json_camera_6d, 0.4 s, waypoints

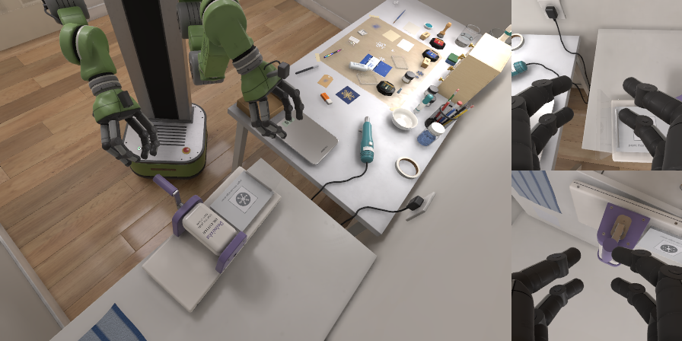R -269 -36 619, 36 91 21, 47 -37 80, 30, tips 18 -23 147, 18 23 147, -18 23 147, -18 -23 147. L 69 -109 627, 52 71 48, -61 70 -38, 50, tips 18 33 146, 18 -33 147, -18 -33 147, -18 32 147. Camera 771, 14 -50 -86
{"right": {"position": [-0.269, -0.036, 0.619], "rotation": [-0.802, 0.191, 0.565, 0.474, -0.371, 0.798], "gripper": 0.030, "thumb": [0.018, -0.023, 0.147], "index": [0.018, 0.023, 0.147], "middle": [-0.018, 0.023, 0.147], "ring": [-0.018, -0.023, 0.147]}, "left": {"position": [0.069, -0.109, 0.627], "rotation": [0.602, 0.092, -0.793, -0.606, 0.699, -0.379], "gripper": 0.050, "thumb": [0.018, 0.033, 0.146], "index": [0.018, -0.033, 0.147], "middle": [-0.018, -0.033, 0.147], "ring": [-0.018, 0.032, 0.147]}}

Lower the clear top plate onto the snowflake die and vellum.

{"right": {"position": [-0.276, -0.010, 0.662], "rotation": [-0.802, 0.191, 0.565, 0.474, -0.372, 0.798], "gripper": 0.030, "thumb": [0.018, -0.023, 0.147], "index": [0.018, 0.023, 0.146], "middle": [-0.018, 0.023, 0.146], "ring": [-0.018, -0.023, 0.146]}, "left": {"position": [0.062, -0.083, 0.671], "rotation": [0.602, 0.093, -0.793, -0.606, 0.699, -0.379], "gripper": 0.050, "thumb": [0.018, 0.033, 0.147], "index": [0.018, -0.033, 0.147], "middle": [-0.018, -0.033, 0.147], "ring": [-0.018, 0.033, 0.147]}}
